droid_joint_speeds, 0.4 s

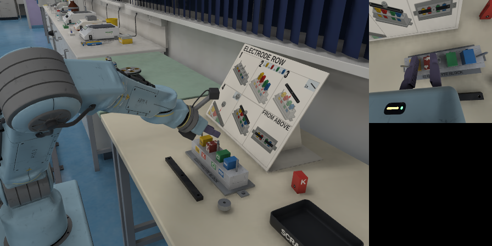R joints 82 44 94 132 -128 43 -102, 537 -88 106, 82 0 -58, 0 -100 0, 24. Torso joints 385. Base. Camera 153 -728 484, 38 82 -43, 91 -42 -1

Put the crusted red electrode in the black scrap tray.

[-0.09, 0.11, -0.12, 0.09, -0.30, 0.13, 0.14, 0.67, 0.000, 0.000, 0.000, 0.000]
